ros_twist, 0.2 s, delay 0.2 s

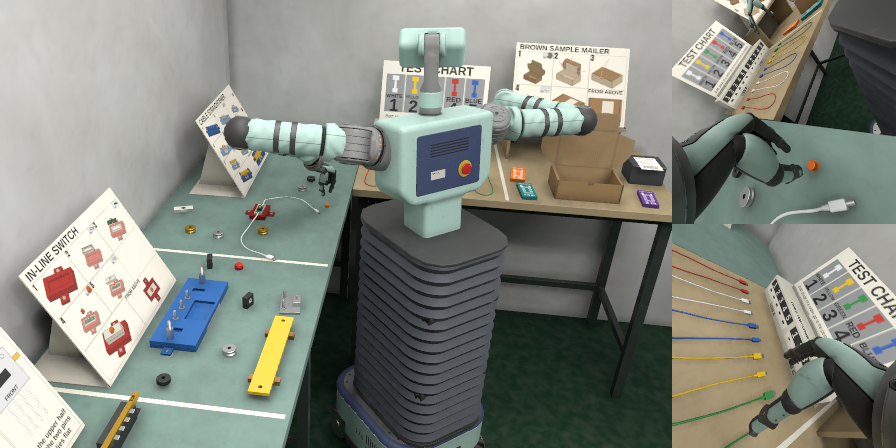R 310 -460 135, 0 0 -100, 100 0 0, 81, tips 13 -10 103, 18 89 104, 3 90 105. L 341 145 57, 1 0 -100, -32 95 -1, 12, tips 12 -22 105, 13 -56 106, 6 -37 62. Base. Camera -1336 1158 970, 75 -47 -47, -52 -85 3

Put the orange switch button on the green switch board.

right_twist: {linear: {x: 0.000, y: 0.000, z: 0.000}, angular: {x: 0.00, y: 0.00, z: 0.00}}
right_gripper: {position: 0.081}
right_thumb: {thumb_x: 0.000, thumb_y: 0.000, thumb_z: 0.000}
right_index: {index_x: 0.000, index_y: 0.000, index_z: 0.000}
right_middle: {middle_x: 0.000, middle_y: 0.000, middle_z: 0.000}
left_twist: {linear: {x: 0.003, y: 0.001, z: -0.017}, angular: {x: 0.00, y: 0.01, z: 0.05}}
left_gripper: {position: 0.012}
left_thumb: {thumb_x: 0.000, thumb_y: 0.000, thumb_z: 0.000}
left_index: {index_x: 0.000, index_y: 0.000, index_z: 0.000}
left_middle: {middle_x: 0.000, middle_y: 0.000, middle_z: 0.000}
cmd_vel: {linear: {x: 0.000, y: 0.000}, angular: {z: 0.00}}
